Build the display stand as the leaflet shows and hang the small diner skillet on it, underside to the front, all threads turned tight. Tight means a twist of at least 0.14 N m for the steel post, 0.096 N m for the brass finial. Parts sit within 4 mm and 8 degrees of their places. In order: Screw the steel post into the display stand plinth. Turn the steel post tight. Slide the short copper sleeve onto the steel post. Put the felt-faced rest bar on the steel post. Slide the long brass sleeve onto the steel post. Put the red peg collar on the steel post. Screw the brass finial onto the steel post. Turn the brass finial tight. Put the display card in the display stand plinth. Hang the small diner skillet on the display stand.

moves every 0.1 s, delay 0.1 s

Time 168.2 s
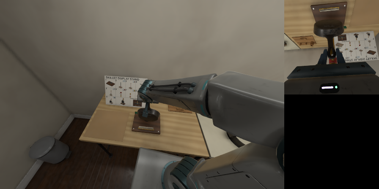C546 R507615346506587550401500512028e544521252

hold
hold
R500499500501499501500
R500500502501498502500
R500501503501497503500
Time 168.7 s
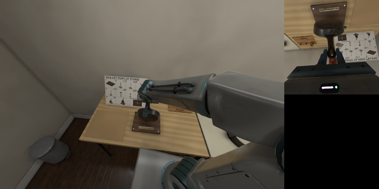C546 R507615346504586550401498511028e544521252

R500501504501496503500
R500500506
R501499509
R502498511
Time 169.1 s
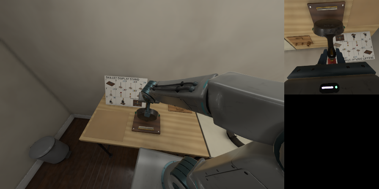C546 R506617348499586551400495507028e544521253

R502498512
R502498512
R502499513
R502502509
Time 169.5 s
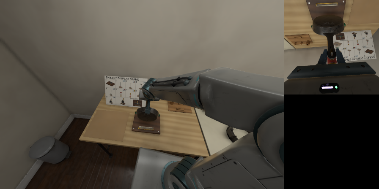C546 R507617353499586551400495507028e541521257

R501504503
R501503501
hold
R501502501
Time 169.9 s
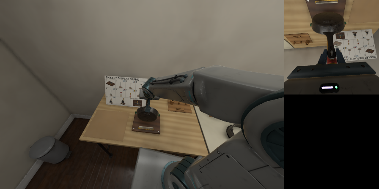C546 R507618355499586551400495507028e540521259

hold
hold
R501504502499500501518
hold
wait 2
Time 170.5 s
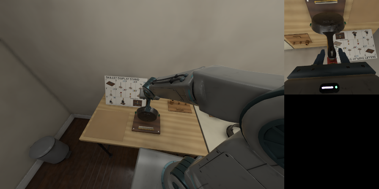C546 R507619355498586550400494507046e540521259

hold
hold
hold
R500495493
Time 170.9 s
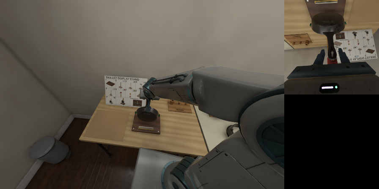C546 R507619355498586550400494507046e540521259

R500489486
R499484479
R499484474
R497486467
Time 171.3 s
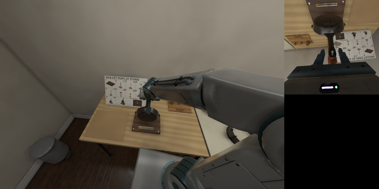C546 R507614349499586550400494507046e545521251

R496489460
R495490456e526507467
R496491456e526509469
R497494464e521508476
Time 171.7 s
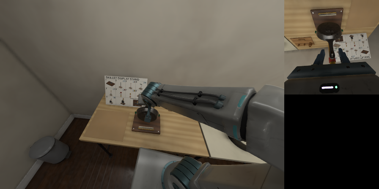C546 R506610333499586551400494507046e555523238

R498496475e514506484
R498498487
hold
hold
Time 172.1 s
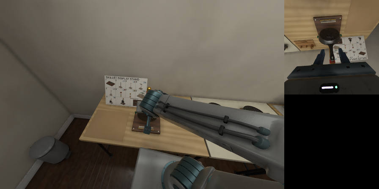C546 R505608324499586551400494507046e559525233

hold
hold
hold
hold
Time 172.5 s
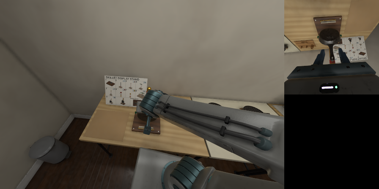C546 R505608324499586550400494507046e559525233

hold
hold
hold
hold
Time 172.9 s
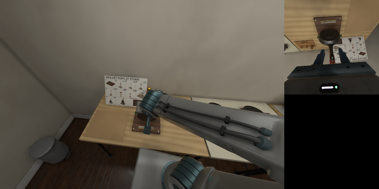C546 R505608324499586550400494507046e559525233

hold
hold
hold
hold
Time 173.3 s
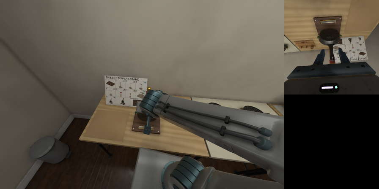C546 R505608324499586550400494507046e559525233

done
